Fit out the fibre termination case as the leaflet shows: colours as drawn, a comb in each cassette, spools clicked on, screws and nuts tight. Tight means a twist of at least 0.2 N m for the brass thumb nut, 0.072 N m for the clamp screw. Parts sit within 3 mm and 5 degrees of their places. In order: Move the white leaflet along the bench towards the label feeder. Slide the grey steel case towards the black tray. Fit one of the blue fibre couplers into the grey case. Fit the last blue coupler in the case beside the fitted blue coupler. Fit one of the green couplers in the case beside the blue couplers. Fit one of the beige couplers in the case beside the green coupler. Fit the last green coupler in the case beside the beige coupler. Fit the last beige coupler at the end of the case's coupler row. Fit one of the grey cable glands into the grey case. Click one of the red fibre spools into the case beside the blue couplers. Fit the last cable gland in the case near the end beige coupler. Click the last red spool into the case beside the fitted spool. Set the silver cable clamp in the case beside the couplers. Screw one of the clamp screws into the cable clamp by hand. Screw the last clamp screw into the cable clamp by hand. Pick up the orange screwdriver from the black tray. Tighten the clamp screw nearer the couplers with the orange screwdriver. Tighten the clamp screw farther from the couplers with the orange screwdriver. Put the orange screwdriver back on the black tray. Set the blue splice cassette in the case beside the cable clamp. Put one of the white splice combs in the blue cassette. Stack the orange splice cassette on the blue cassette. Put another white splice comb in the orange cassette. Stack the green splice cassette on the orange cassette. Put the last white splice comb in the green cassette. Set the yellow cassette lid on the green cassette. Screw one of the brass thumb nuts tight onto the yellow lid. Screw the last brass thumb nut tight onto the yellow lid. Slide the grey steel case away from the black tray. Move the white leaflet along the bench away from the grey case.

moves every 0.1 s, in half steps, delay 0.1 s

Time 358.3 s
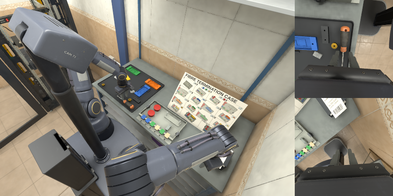C549 R561662302500600500528500404026e492583270 L462706431501600500432500427030e410589418

L497508500
hold
hold
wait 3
L501500499
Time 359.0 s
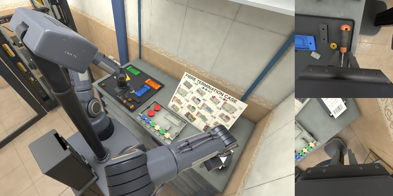C549 R561662302500600500528500404026e492583270 L461708431501600500432500427030e411591420

hold
hold
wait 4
R491504520508498506530 L499518499
R483510539520494512500 L499538499500500503500
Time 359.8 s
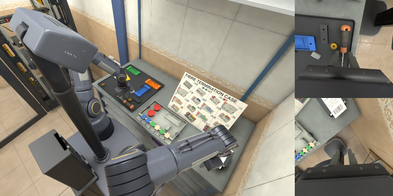C549 R561662302500600500528500404026e492583270 L462708431501600500432500427030e411591420

R477514556527492516500 L500542500
R475514563529490516500 L500534500
R474514568531490517500 L499530499
R471514568532490519500 L499526499501500499470
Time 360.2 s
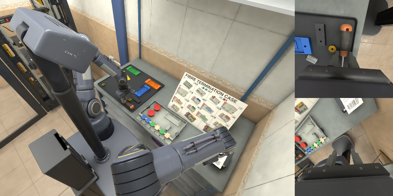C549 R556665313489598517532520407053e496583271 L462716431499600500432499427030e416595427

R471512568532490519500 L499516501
R472512566532490519500 L499502499
R471512568532490519500 L499478499
R471512568532490519500 L499454499
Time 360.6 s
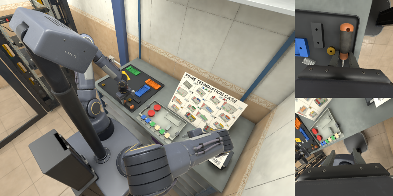C549 R551668328474589538534545417056e503582275 L462720431500600500432500427027e418597429

R472510563532490519500 L499432499
R472510563532490519500 L503414497500498500500
R472508563532490519500 L521412488499492501500
R472508563532490519500 L540418475499484501500
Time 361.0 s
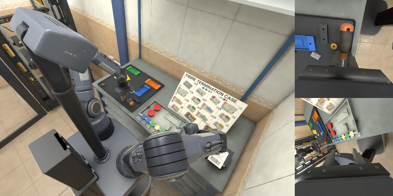C549 R545670341460575553532565431056e513581283 L462709431500600500432500426026e411590419

R472510563532492519500 L560434464500480500500
R472508563532492519500 L574450459500478500500
R474508562531490517500 L580460453500488500500e538510522
R475508560531490517500 L580464453500502500500
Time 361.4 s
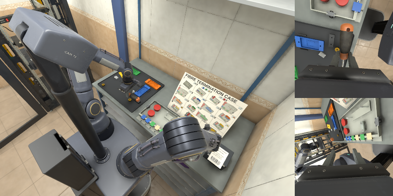C549 R539673357445551566524586454056e527583294 L474691424499600500444500417026e413587414

R472508560532490519500 L578464454499514499500
R472508560532490519500 L576466454499522499500
R468506565531490517500 L558474465500522500500
R459508570529492516500 L540480475500518500500
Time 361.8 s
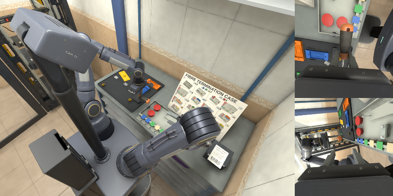C549 R533675371434526570514596477056e541591307 L492684415499600500437499422026e423589419

R444508577524494513500 L520488486
R437506576514496509500
R440504561507498504500e506518550
R454502542
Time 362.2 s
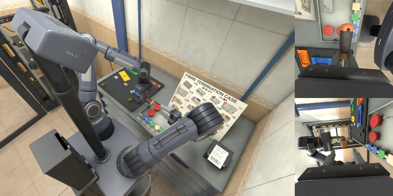C549 R524677385429508570506600494056e551600319 L498681411499600500431499428026e428590420

R477500520
R491500506
hold
hold
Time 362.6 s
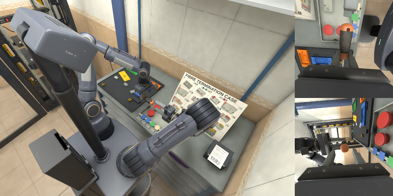C549 R517677393428506569504600496056e550601324 L498681411499600500431499427026e427590420

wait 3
R483500514501498501500
R468502531500496503500
R463502536
R463502533
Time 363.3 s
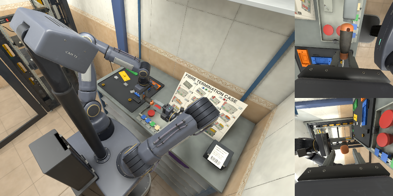C549 R514678396427505568503600496056e550602327 L498681411499600500431499427026e427590420

R464502529
R464500529
R469500528
R473502524
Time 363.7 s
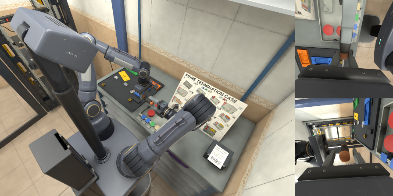C549 R506678404427505568503600496056e549604332 L498681411499600500431499427026e427590420

R484500513
hold
R497498497
R499500499500500500460
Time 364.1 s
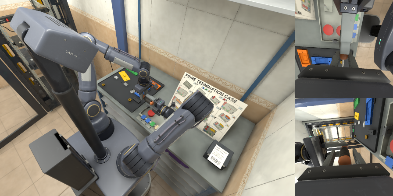C549 R503678407427505568503600496056e549604334 L498681412499600500431499427026e427590420

R499500499500500500460
R499498499500500500460
hold
R499498499500500500460
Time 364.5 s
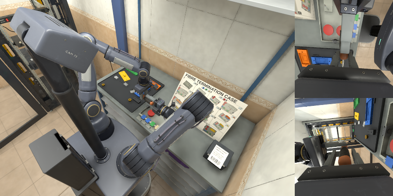C549 R502678407427505568503600496042e549604335 L498681412499600500431499427026e427590420

R499500499500500500465
hold
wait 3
L499500499501502499520
hold
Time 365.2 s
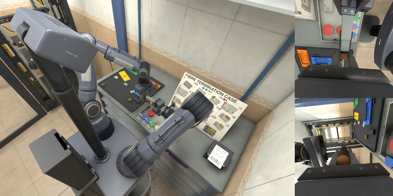C549 R503679407427505568503600496029e549604334 L498681412499600500431499428026e427590420

hold
hold
hold
L499498499500500500500
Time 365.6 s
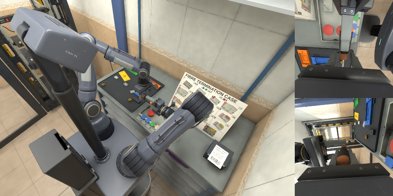C549 R503679407427505568503600496029e549604334 L498681412499600500431500428046e427590420

L499482499
L499456499
L489436508
L471432525
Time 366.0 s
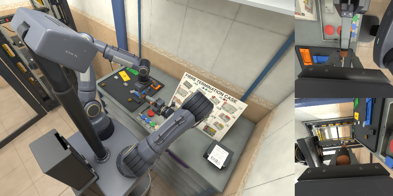C549 R503679407427505568503600496029e549604335 L497675412499600500431500428046e426589419

R504494493496500496500 L453446543
R514488483489500489500 L437474559
R524484471483500480500 L427492568
R530480465478500474500 L428500567
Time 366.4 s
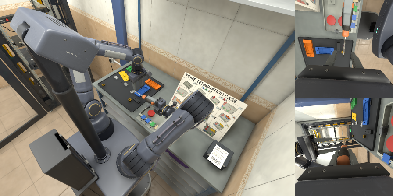C549 R505677405428514568509599490029e546601331 L486666423500600500431500428046e414586412

R536476462473500473500 L437500559500500500500
R537476461473500473500 L450498546
R540478461475500471500 L469498528
R540478461475500471500 L487500510
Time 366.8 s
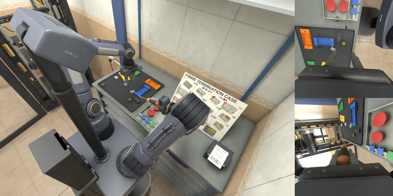C549 R513673397433541562529591472029e535588317 L474666434500600500431500428046e406584406

R537478461473500473500 L497500500
R534480461473500473500
R534482464472500471500
R532486466473502473500
